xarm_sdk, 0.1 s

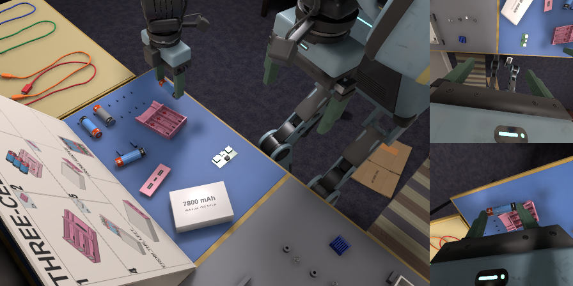R 473 -193 60, 0 0 -100, -11 99 0, 64. L 417 114 241, 0 0 -100, 0 -100 0, 110. Camera 731 326 595, -37 -48 -80, -82 57 4
right.set_servo_cartesian([472.7, -193.0, 59.8, 179.8, -0.1, -173.5])
right.set_gripper_position(493)
left.set_servo_cartesian([416.5, 114.0, 241.0, -180.0, 0.0, 0.1])
left.set_gripper_position(850)

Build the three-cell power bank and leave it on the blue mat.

right.set_servo_cartesian([492.6, -162.0, 60.8, 180.0, 0.3, -163.0])
right.set_gripper_position(417)
left.set_servo_cartesian([417.1, 114.4, 240.8, -180.0, 0.0, 0.1])
